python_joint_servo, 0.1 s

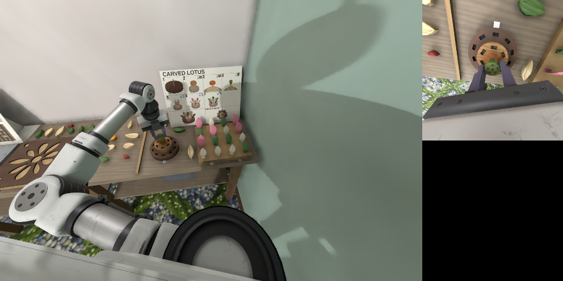R joints -87 89 82 100 90 98 129, 647 319 904, 0 1 -100, 63 -78 0, 32. Torso joints 599. Base. Camera 246 13 1387, 64 10 -76, 16 -99 0
arm.servo_j([-1.527, 1.547, 1.428, 1.740, 1.577, 1.715, 2.252])
arm.gripper.move(0.032)
torso.move(0.599)
base.move(0.000, 0.000, 0.000)

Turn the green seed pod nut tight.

arm.servo_j([-1.525, 1.547, 1.431, 1.740, 1.577, 1.711, 2.398])
arm.gripper.move(0.024)
